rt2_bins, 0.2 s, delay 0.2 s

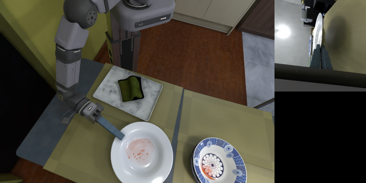R 517 -287 822, 86 46 -23, -20 -12 -97, 4. Camera 627 -312 1395, -40 27 -88, 45 89 7

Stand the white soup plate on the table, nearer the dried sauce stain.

0 103 106 128 129 128 115 255
